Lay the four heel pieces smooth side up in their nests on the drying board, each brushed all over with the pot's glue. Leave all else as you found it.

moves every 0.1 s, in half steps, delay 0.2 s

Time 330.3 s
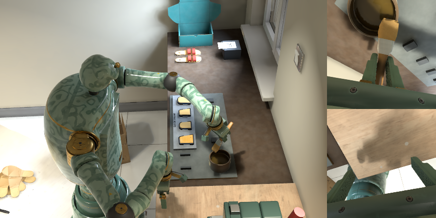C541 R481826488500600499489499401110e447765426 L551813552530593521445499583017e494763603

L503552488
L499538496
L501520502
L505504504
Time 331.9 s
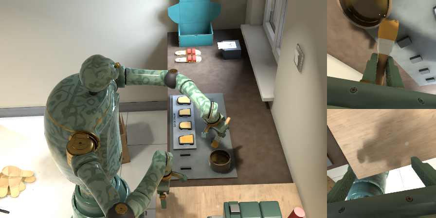C541 R481826488500600499489499401110e447765426 L547813565529592525433501574017e495764610

L431520623507436500500
L431518618507436500500
L436516605507440500500
L444514589507448500500
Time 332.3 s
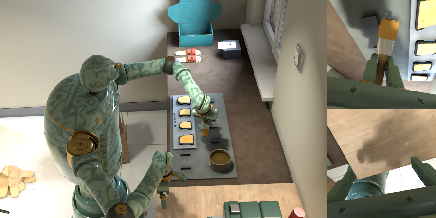C541 R481826488500600499489499401110e447765426 L533817591516591539407500537017e492759631

L457510564504462499500
L472508540503476500500
L487504519501488502500
hold
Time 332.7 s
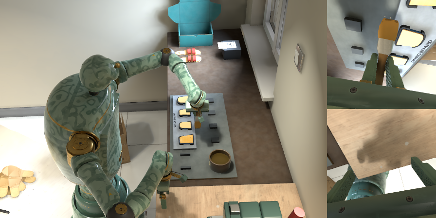C541 R481826488500600499489499401110e447765426 L522820608503589545400501504017e488754644

L500498500500498500500
hold
hold
hold
